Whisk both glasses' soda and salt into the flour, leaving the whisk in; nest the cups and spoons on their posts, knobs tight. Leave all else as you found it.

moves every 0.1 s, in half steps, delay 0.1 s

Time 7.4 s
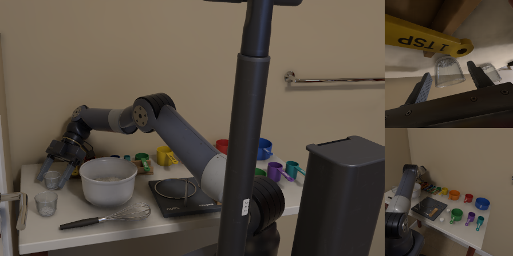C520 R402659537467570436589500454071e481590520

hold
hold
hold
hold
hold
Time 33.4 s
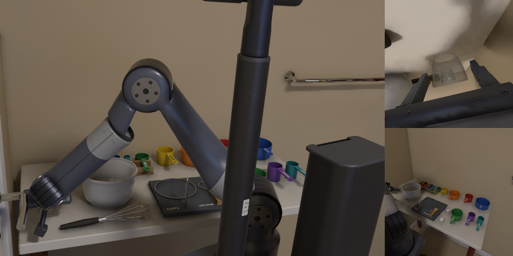C520 R409654506469558575408500462081e484554462

R504458499496500499461
R516468493474502489500
R526480485449504479500
R529492479435508477500
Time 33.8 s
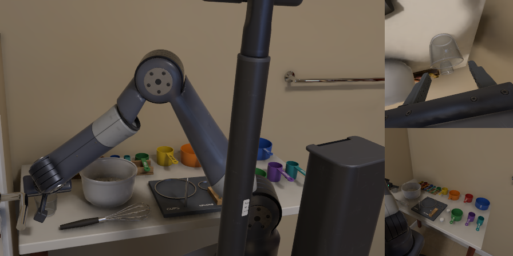C520 R411646505473569567407500463066e492548465

R529502475429514475500
R533506470425526479500
R533506466422542482500
R537504467435562491500
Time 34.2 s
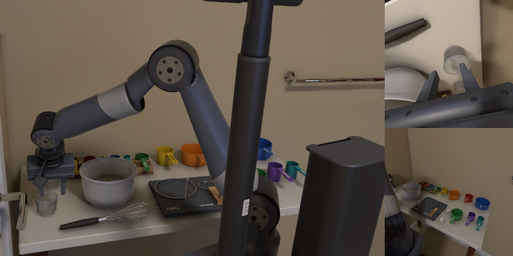C520 R416646501490594531404499473042e495547471

R542502472460582498500
R548500475482596498500
R547500479494600499500
R547504481500598500500
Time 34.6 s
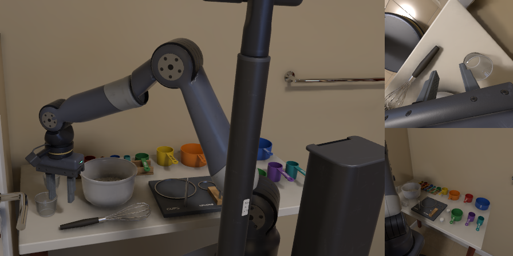C520 R426647494500600500408500540042e499545475

R547512481500596500500
R542516482500586498500
R533516486500570498500
R522510492500546500500
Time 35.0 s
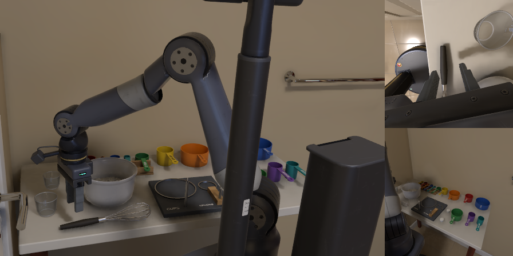C520 R434649490500600500447500585042e503542473

R509502496
R504500499500504500500
hold
hold
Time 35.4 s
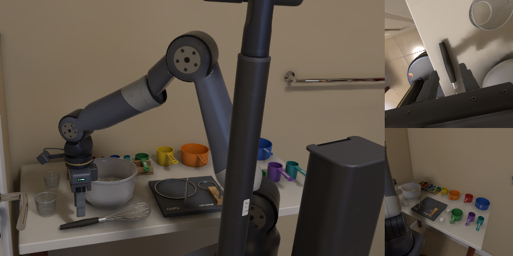C520 R437651489500600500466500594042e504542473

R502516498500500500492
R502534498
R500540498
R502534498
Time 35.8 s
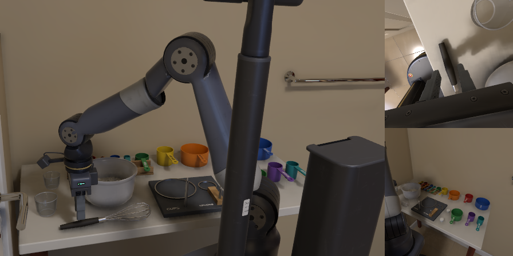C520 R437656489500600500466500594034e501543474

R502526498
R502522498
R502512500
hold
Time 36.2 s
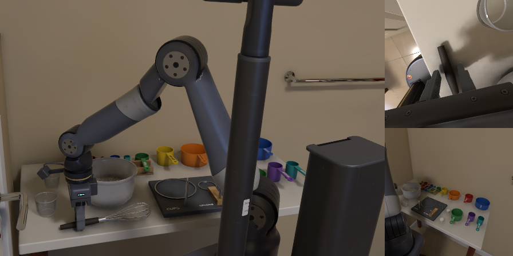C520 R437662488500600500466500594034e498545474

hold
R502498500500500500466
hold
hold
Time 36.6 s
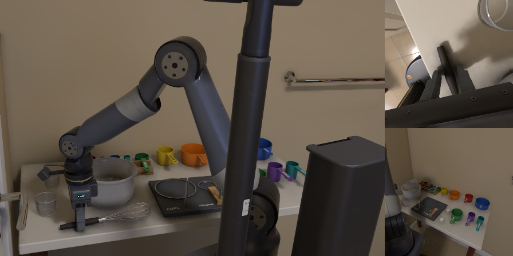C520 R437662489500600500466500594024e498545474

hold
hold
hold
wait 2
R502480500
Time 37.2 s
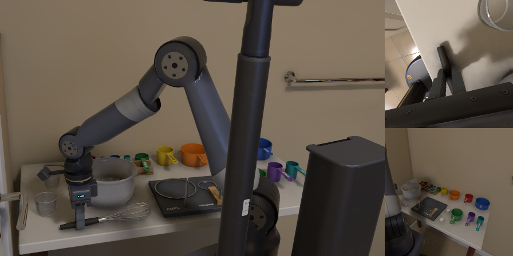C520 R437662489500600500466500594013e498545474

R502456500
R503430507498500508500
R501414515495500515500
R500400520491500523500
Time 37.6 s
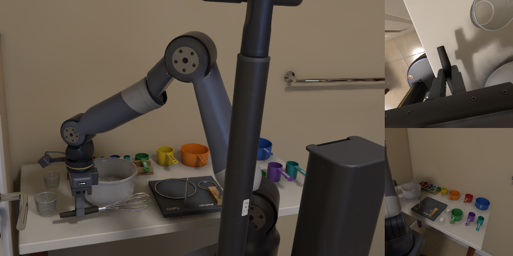C520 R437651490496600499466500594013e503542473

R499394524491500527500
R500394529488498530500
R498394532487498534500
R496398540483498542500
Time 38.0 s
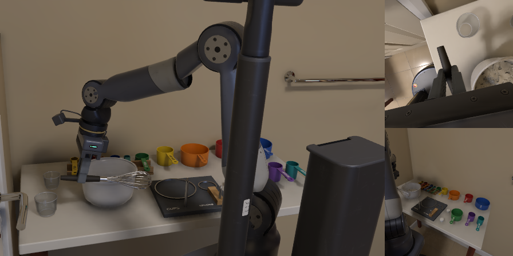C520 R436625496472595489465500594013e524534472

R497400546481498551500
R499406557476498560500
R499408565472498570500
R497412575470498578500
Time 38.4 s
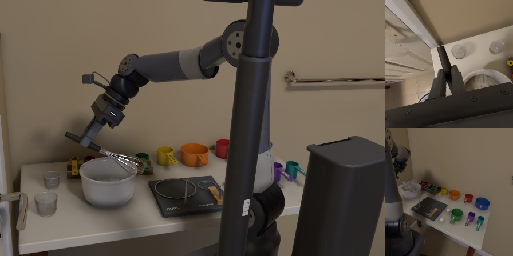C520 R436605508435572473463501593013e534532472

R499418577470498580500
R500436569474498570500
R502458551479498553500
R503478527488500530500
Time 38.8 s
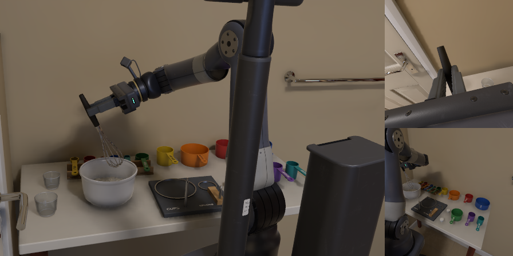C520 R436591523411526463462500592013e531535483

hold
hold
hold
hold
